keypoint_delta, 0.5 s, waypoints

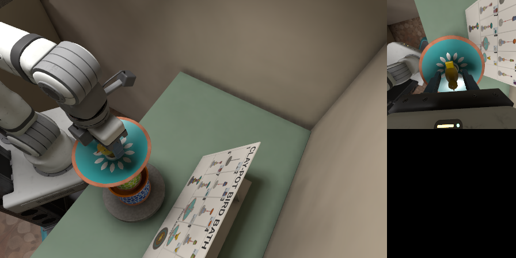R -167 507 253, 0 100 0, 80 0 -61, 53. Base. Camera 859, 3 86 50, 100 -3 0

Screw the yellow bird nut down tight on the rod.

R473417509454501534546501464 B500500500
